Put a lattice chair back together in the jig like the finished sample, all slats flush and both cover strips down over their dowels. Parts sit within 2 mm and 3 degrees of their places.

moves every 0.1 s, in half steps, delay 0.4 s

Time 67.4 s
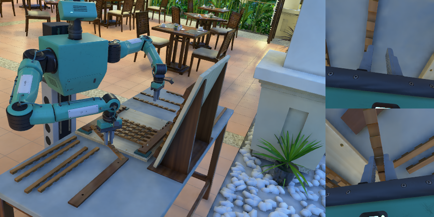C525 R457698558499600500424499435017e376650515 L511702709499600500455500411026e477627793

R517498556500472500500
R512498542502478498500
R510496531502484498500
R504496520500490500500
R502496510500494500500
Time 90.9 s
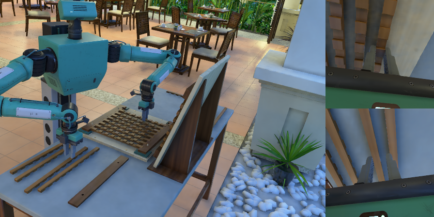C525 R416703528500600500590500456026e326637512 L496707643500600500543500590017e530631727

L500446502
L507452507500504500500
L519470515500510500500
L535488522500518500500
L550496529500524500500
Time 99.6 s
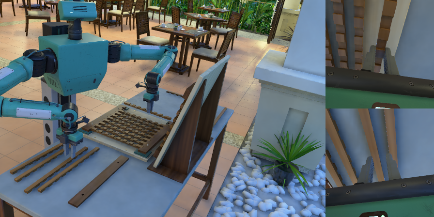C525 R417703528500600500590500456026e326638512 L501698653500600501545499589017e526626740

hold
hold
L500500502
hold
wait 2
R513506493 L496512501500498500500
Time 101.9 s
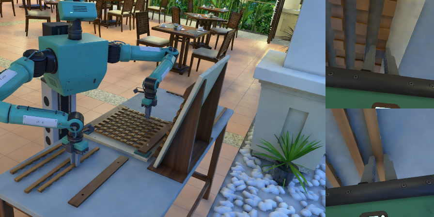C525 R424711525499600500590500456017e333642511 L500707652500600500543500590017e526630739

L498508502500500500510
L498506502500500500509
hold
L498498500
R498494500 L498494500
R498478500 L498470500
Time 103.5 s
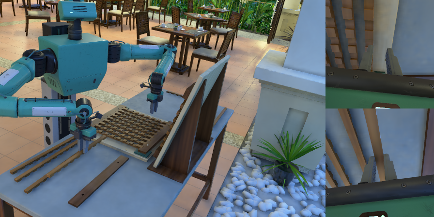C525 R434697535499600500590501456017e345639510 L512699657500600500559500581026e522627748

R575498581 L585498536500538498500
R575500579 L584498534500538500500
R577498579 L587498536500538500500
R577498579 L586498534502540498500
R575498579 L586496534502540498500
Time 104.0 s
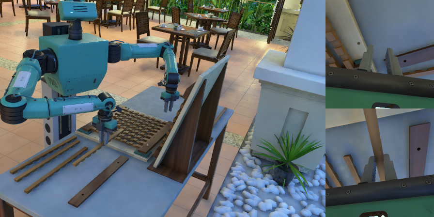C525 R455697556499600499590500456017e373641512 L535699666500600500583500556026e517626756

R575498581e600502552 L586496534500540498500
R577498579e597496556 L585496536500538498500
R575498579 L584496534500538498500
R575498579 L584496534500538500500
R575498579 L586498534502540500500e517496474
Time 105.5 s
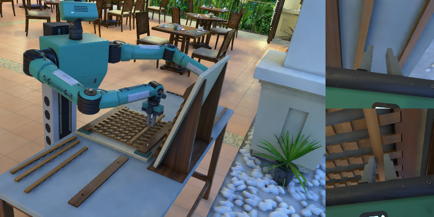C525 R506696609500600499590500456017e432643553 L600702692499600500592501461026e524627744

L498498500
hold
hold
hold
hold
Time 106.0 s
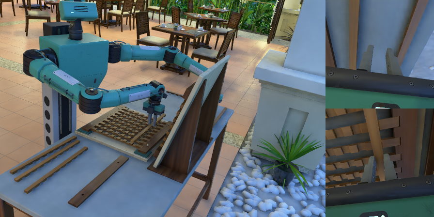C525 R507696610500600499590500456017e432643554 L603704694499600500590501457026e525628741

R496496499 L494496499
hold
L496494499
R498498498
hold
R498500498 L500498498
R498512500 L515500491
R498524500 L533504481
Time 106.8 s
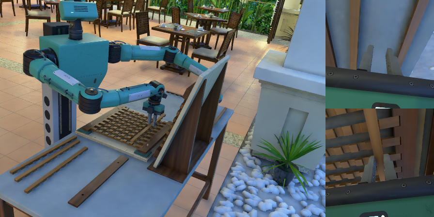C525 R507696609500600499590500456017e432643554 L603704694499600501590501457026e525628741

R498528500 L548510474
R498524498 L551514472
R496518501 L542518477500500498500
R496512501 L526522485
R496508501 L511522496
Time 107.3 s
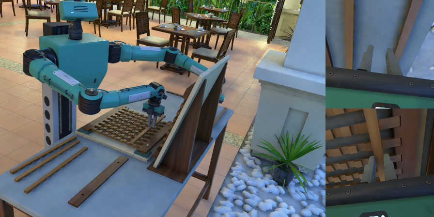C525 R507700609500600499590500456017e432645554 L608705691499600500590501457026e528630732

R496508501 L502522500
L498512500
hold
hold
L496496501500500500482
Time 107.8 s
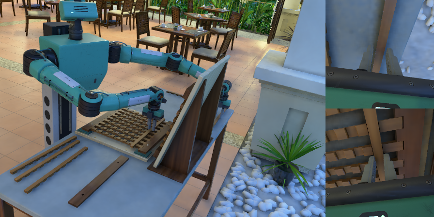C525 R507704609500600499590500456017e432647555 L616711687499600500590501457026e531634720

L496496501
hold
hold
hold
hold
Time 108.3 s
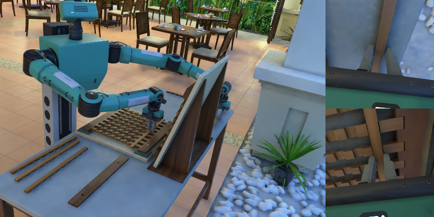C525 R507705609500600499590500456017e432647554 L617712687499600500590501457017e531635719

R498502500
R498504500500500500510
R498504500500500500509
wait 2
R496492499 L496492499
R496468499 L496474499
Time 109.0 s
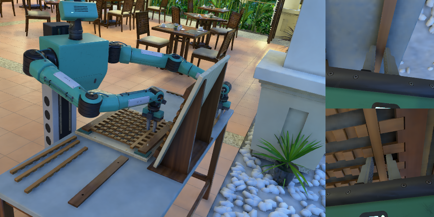C525 R507706609500600499590500456026e432648555 L617712687499600500590501457016e531635719

R496448499 L494452501
R486458492 L483438507
R476482482e488488478 L470438512
R461498469 L451448518
R447500459 L432460519
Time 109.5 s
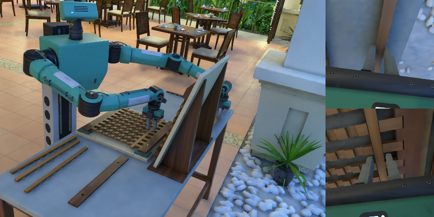C525 R507700609500600499590500456026e432645554 L616708687499600500590501457016e531633721

R430502446 L412476517e469480590
R421502438 L396488510
R416500433 L390496499
R416500433500498500500 L390500489
R417498433 L393498476
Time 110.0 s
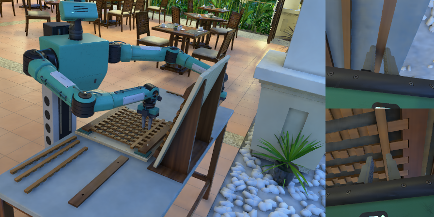C525 R496699601500600499590500456026e423644543 L603697691500600501590500457016e525626741

R418498435 L396498467
R416498433 L398498459
R416500435e413492450 L399500453
R416500435 L402500446
R416498435 L407498441
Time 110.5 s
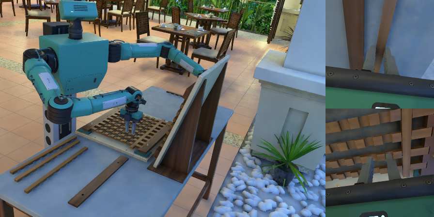C525 R475699583501600499590499457026e402645525 L576697687500600500590500457016e517625758

R417496433 L410496436
R417500433500498502500 L413498431
R418500435 L415498429
R416500435 L417498429
R416498435e394480488 L420498426e531480441
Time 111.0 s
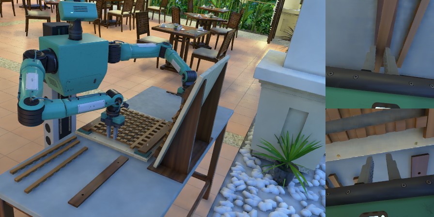C525 R454699566500600499590499457026e377643514 L552697673500600501590501457016e516627758

R416498435 L422498424e535476430
R418498435 L425496421e535486420
R416500433 L423500421e533498418
R418498435 L427498421
R420500436500498500500 L429498418
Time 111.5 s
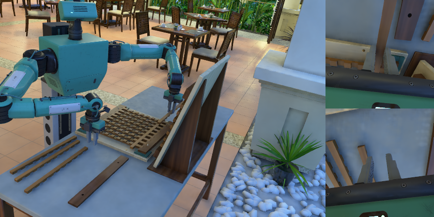C525 R432699549500600500591500458026e348639509 L531696654500600501590501457016e524624745

R428506443 L431498418
R435510452 L433498417
R452514463498500500500 L434498415e513496391
R464514474 L437498417
R478512484 L445498425
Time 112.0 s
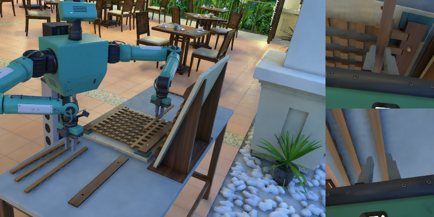C525 R412700532500600500591500458026e321636513 L512697633499600501590501457016e531624722

R488506492 L451500436
L464500452
R498498502 L473500465
L484500479
L490500490
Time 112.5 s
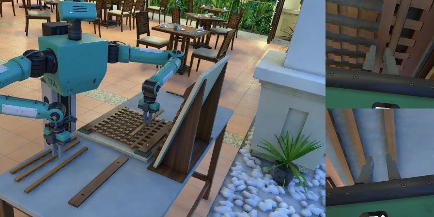C525 R403703525500600500591500458026e312635517 L497697612500600501590501457016e533624696

hold
hold
L500498502
hold
hold
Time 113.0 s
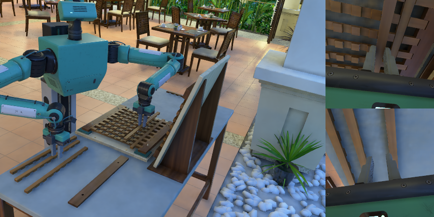C525 R403703525500600500591500458026e312635517 L493697606499600501590501457016e532625689

hold
R501498504 L501498504
L503500506
R501498504
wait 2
L498498502
R506500499 L498504502
R521506494 L498516502
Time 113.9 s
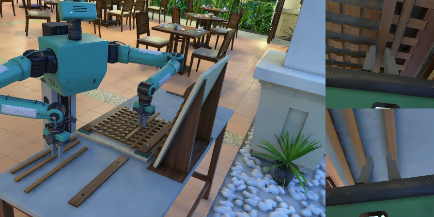C525 R404703526500600500591500458026e312635517 L494697606499600501590501457016e532625689

R532516488 L500526502
R534524487 L502526502
R524528489 L500522502
R511528496 L498516502
R502522500 L498512502
R500512502 L498508502
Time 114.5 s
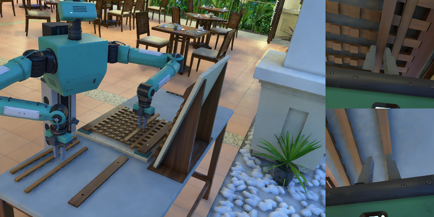C525 R408706523500600500591500458026e318637515 L494701606499600501590501457016e532627689

Re507494496 L498506502e497498496
hold
L500500502
hold
R498496502500500500483
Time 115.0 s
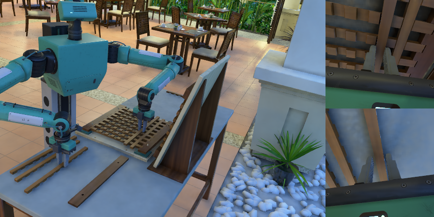C525 R411711522500600500591500458026e320638514 L494705606499600501590501457016e532629688

hold
hold
hold
hold
hold
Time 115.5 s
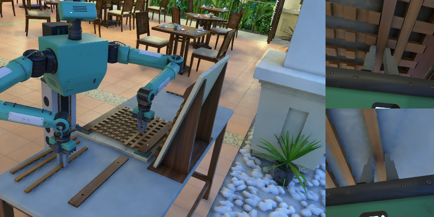C525 R411711522500600500591500458017e320638514 L494706606499600501590501457016e532629688

L500502502
L500506502500500498510
L498506502500500498509
L498502502500500500500
hold
R501494504 L500492502
R499476504 L498468502
R501456504 L501448504
